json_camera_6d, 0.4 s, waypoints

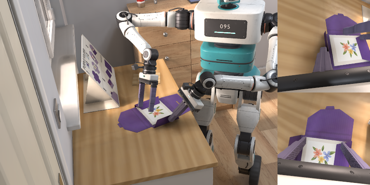R 34 71 1768, -9 99 12, -39 -15 91, 118. L 155 123 1681, -57 69 45, -45 -72 53, 0. Base. Camera 1064, -10 -83 -54
{"right": {"position": [0.034, 0.071, 1.768], "rotation": [-0.917, -0.038, -0.398, -0.389, -0.148, 0.909], "gripper": 0.118}, "left": {"position": [0.155, 0.123, 1.681], "rotation": [-0.690, -0.106, -0.716, -0.445, -0.718, 0.535], "gripper": 0.000}, "base": [0.000, 0.000, 0.000]}

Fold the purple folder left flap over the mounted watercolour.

{"right": {"position": [0.035, 0.079, 1.778], "rotation": [-0.927, -0.027, -0.374, -0.367, -0.140, 0.920], "gripper": 0.120}, "left": {"position": [0.152, 0.139, 1.698], "rotation": [-0.739, -0.178, -0.649, -0.446, -0.593, 0.670], "gripper": 0.000}, "base": [0.000, 0.000, 0.000]}
